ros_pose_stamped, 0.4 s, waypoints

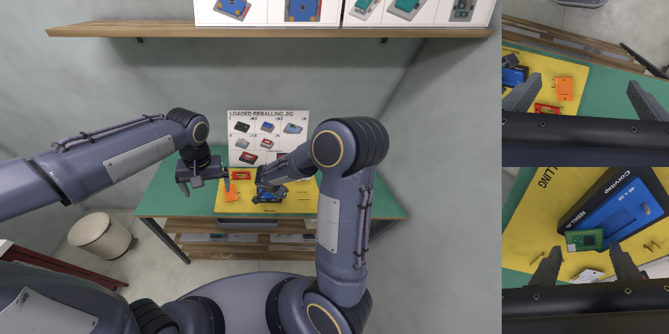R 473 -205 56, 30 -39 -87, 80 60 0, 60. L 370 72 266, 0 0 -100, 0 100 0, 110. Base. Camera 52 -12 685, 68 -11 -72, -15 -99 0
right_pose: {position: {x: 0.4728, y: -0.2052, z: 0.0562}, orientation: {x: 0.431, y: 0.867, z: -0.111, w: 0.226}}
right_gripper: {position: 0.0603}
left_pose: {position: {x: 0.3704, y: 0.0717, z: 0.2660}, orientation: {x: 0.000, y: -1.000, z: 0.000, w: 0.001}}
left_gripper: {position: 0.1100}
base: {forward: 0.0000, left: 0.0000, turn_left: 0.000}

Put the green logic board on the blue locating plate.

right_pose: {position: {x: 0.4728, y: -0.2051, z: 0.0564}, orientation: {x: 0.431, y: 0.867, z: -0.111, w: 0.226}}
right_gripper: {position: 0.0233}
base: {forward: 0.0001, left: 0.0000, turn_left: 0.000}
